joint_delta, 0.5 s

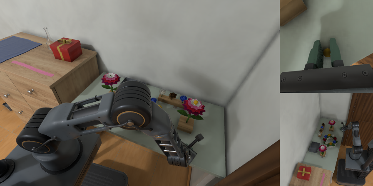R joints 77 55 98 -77 -32 -143, 279 -516 26, 61 -36 -71, -50 -86 0, 18. Torso joints 511. Camera -111 -340 720, 71 16 -69, 26 -96 5

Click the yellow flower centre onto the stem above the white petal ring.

R479402581496513527482
